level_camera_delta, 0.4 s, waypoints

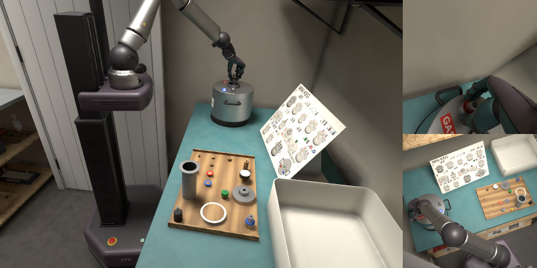R 196 402 1291, -1 100 0, 85 0 53, 23, tips 14 27 124, 25 64 126, 6 65 126, -10 42 57, -22 41 51. Base. Camera 1394, 2 51 86, 100 -4 0

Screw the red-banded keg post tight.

R500500499500425500512t501496500i499508499m500507499r500497503l501498503 B500500500
